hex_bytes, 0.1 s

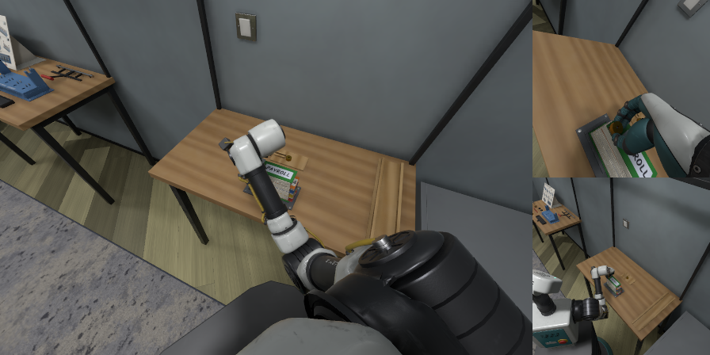R -22 523 488, 0 100 -1, -12 1 99, 16, tips 14 31 124, 24 64 125, 7 61 124, -10 41 58, -21 40 52. Base. Head -34 49. Camera 660, 1 77 64, 100 -1 0

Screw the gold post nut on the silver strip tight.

7FF7F9806809806A8FFD980F80C7F98008008008008008008008008007F980F7F3800800800800800
